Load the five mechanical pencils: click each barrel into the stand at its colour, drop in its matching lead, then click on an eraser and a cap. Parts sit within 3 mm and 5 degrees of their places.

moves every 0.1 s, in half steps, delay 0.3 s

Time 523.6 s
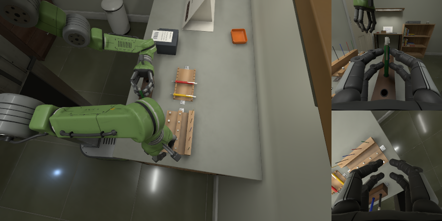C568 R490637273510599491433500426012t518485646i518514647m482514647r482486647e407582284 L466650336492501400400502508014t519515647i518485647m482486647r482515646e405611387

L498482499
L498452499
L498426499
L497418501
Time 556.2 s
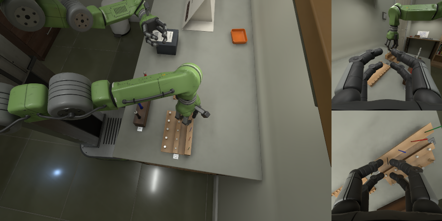C568 R517658308510599490433500426012t518485646i518514647m482514647r482486647e435585297 L488630391543500410410500457018t518517647i518483647m482483647r482517646e406604400

hold
R496500498
hold
hold
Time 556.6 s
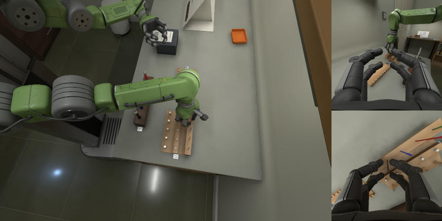C568 R517663308510599491433500426012t518485646i518514647m482514647r482486647e436587297 L488631391543500410410499457018t518517647i518483647m482483647r482517646e406604400

hold
L498498499
R499498497
L497498497
R498498495
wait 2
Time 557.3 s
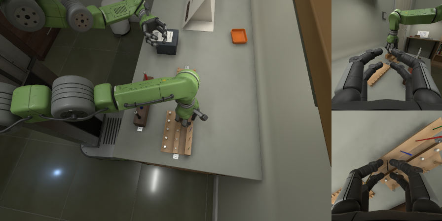C568 R517663307510599491433500426012t518485646i518514647m482514647r482486647e436587297 L488631391543500410410500457018t518517647i518483647m482483647r482517646e406604400

hold
Rt500504501i500495500m500495500r500505500
R499498497
Rt500505500i500495500m500494500r500506500
R497498497t500506500i500495500m500494500r500506500
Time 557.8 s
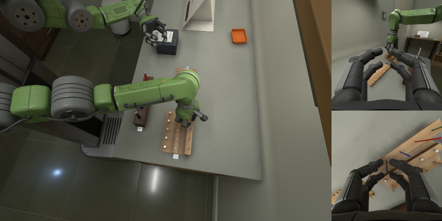C568 R517663307510599491433500426012t518486646i518514647m482514647r482486647e436587297 L488631391543500410410500457018t518517647i518483647m482483647r482517646e406604400

Rt500506500i500495500m500494500r500506500
Rt500501499i500499499m500498499r500502499
Rt500500499i500498499m500498499r500502499
hold
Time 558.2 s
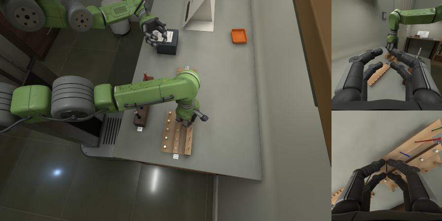C568 R517663307510599491433500426000t518492647i518508647m482507647r482493647e435587297 L488631391543500410410500457018t518517647i518483647m482483647r482517646e406604400

Rt500502500
hold
R498496499
R498492499t500501499
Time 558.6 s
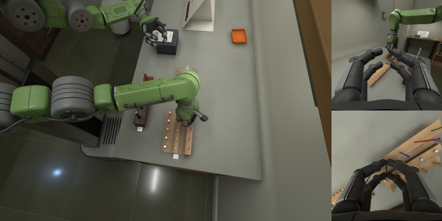C568 R517663307510599491433500426000t518492647i518507647m482507647r482493647e435587297 L488631391543500410410500457018t518517647i518483647m482483647r482517646e406604400

R498470499e500500500 Le502498501
R498448499
R498432499t500502499m500497499r500503499
R496430498
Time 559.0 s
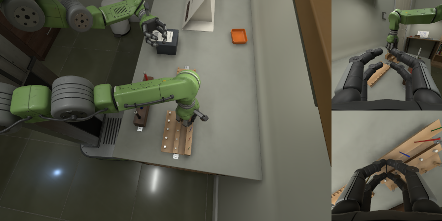C568 R517662307510599491433500426000t518492647i518507647m482507647r482493647e435587297 L488631391543500410410500457018t518517647i518483647m482483647r482517646e406604400

R496428498
R494428500
R476424501
R450424505
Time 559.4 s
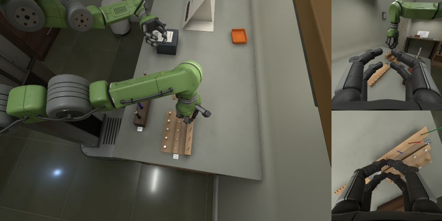C568 R517648307511599491433501426000t518493646i518506646m482507647r482493647e434583297 L488631391543500410410500457018t518517647i518483647m482483647r482517646e406604400

R421436508
R400448511
R389464512
R386472513
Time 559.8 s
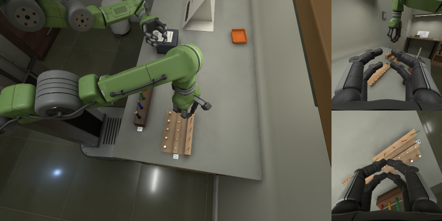C568 R511633308511599491433501426000t518493646i518507647m482507647r482493647e426580296 L488631391543500410410499457018t518517647i518483647m482483647r482517646e406604400

R384482513
R387486512
R393492512
R402496511
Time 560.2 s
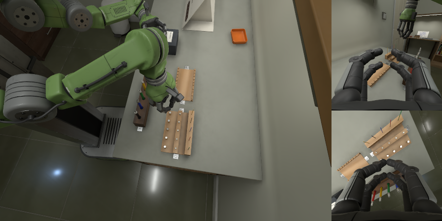C568 R488626311512599491433501426000t518493646i518507647m482507647r482493647e407582294 L488630391543500410410500457018t518517647i518483647m482483647r482517646e406604400

R416502510
R432504508
R448506505
R462506504
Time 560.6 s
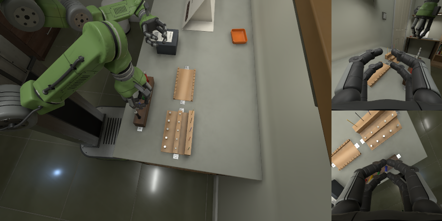C568 R468624313512599491433501426000t518493646i518507647m482507647r482493647e392588290 L488630391543500410410500457018t518517647i518483647m482483647r482517646e406604400

R478504500
hold
hold
hold
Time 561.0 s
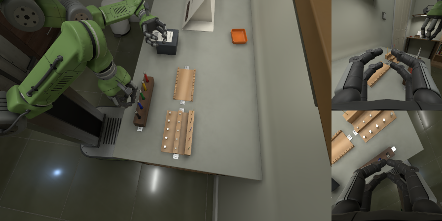C568 R458625315511599491433501426000t518493646i518507647m482507647r482493647e386589288 L488631391543500410410500457018t518517647i518483647m482483647r482517646e406604400

hold
R496492498t500499500m500498499r500502499 Le503488503
R500488500t500497500i500502499m500502499r500498499
R519486497t500494500i500506500m500506499r500494499e522498509 Le504492502
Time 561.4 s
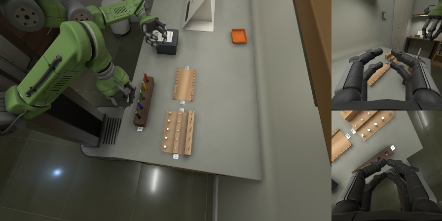C568 R458625314510599491433500426000t518493646i518507647m482507647r482493647e387589288 L488631391543500410410499457018t518517647i518483647m482483647r482517646e406604400

R542492492t500494500i500507500m500507500r500493500e542508518 Le500498500
R572498489
R590510487
R598518484
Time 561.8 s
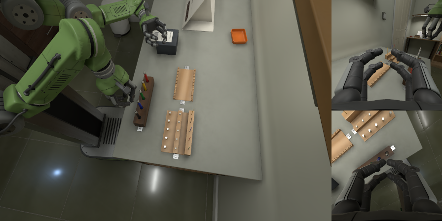C568 R461623314510599491433500426005t518489646i518510646m482510646r482490646e391588290 L488630391543500410410500457018t518517647i518483647m482483647r482517646e407602400

R598522484
R598528484
R595532485
R593538484
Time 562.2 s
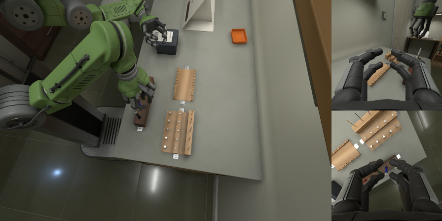C568 R479625312509599490433499426012t518486646i518514646m482514647r482486647e407589294 L488631391544500410410499456018t518517647i518483647m482483647r482517646e406602400

R590544486
R588550487
R583556489
R564566492
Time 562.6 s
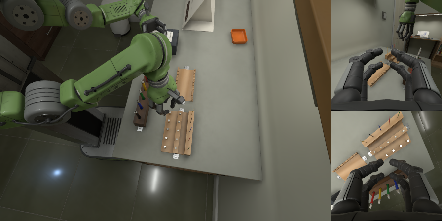C568 R499633309509599490433499426012t518486646i518514646m482514647r482486647e423590296 L488631391544500410410500456018t518517647i518483647m482483647r482517646e406602400

R544570492
R522568494
R507560499
R496556498
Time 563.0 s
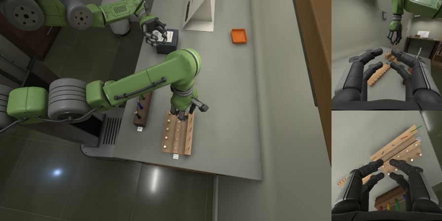C568 R515645307509599490433498426012t518486646i518514646m482514647r482486647e434590297 L488631391543500410410499457018t518517647i518483647m482483647r482517646e406602400

R496550500
R496542498
R498530499
R498516499
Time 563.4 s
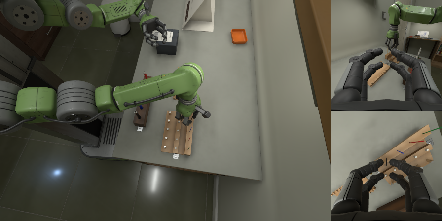C568 R517657307510599490433499426012t518486646i518514646m482514647r482486647e435594297 L488631391543500410410500457018t518517647i518483647m482483647r482517646e406602400

hold
hold
hold
hold
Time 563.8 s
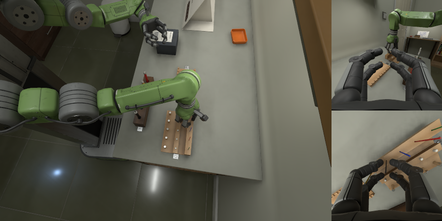C568 R517663307510599491433500426012t518486646i518514646m482514647r482486647e435595297 L488631391543500410410499457018t518517647i518483647m482483647r482517646e406602400

Rt500502500i500498500m500497500r500503500
Rt500504500i500496500m500495500r500505500
Rt500504500i500496500m500495500r500505500
Rt500504500i500495500m500495500r500505500
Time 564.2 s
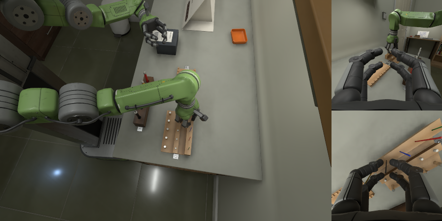C568 R517663307510599491433500426012t518486646i518514646m482514647r482486647e435595297 L488631391543500410410500457018t518517647i518483647m482483647r482517646e406602400

Rt500504500i500495500m500495500r500505500
Rt500504500i500495500m500495500r500505500
Rt500504500i500495500
Rt500500499i500499499m500498499r500502499
